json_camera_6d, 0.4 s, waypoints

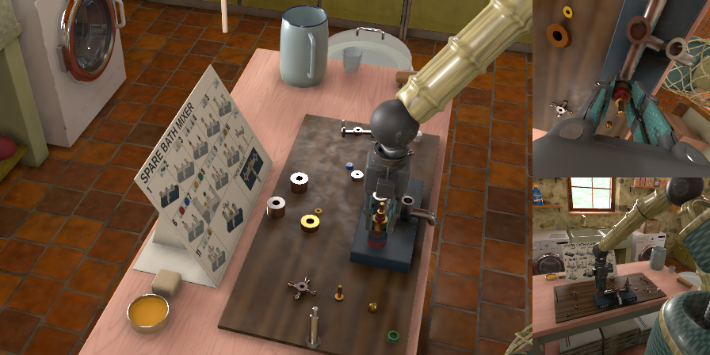R 228 78 1361, 0 75 66, 98 12 -14, 28. Base. Camera 1925, 0 -76 -65
{"arm": {"position": [0.228, 0.078, 1.361], "rotation": [0.190, -0.646, 0.740, 0.982, 0.125, -0.144], "gripper": 0.028}, "base": [0.000, 0.000, 0.000]}

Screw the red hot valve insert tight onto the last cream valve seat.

{"arm": {"position": [0.228, 0.078, 1.361], "rotation": [0.211, -0.643, 0.736, 0.977, 0.139, -0.159], "gripper": 0.040}, "base": [0.000, 0.000, 0.000]}
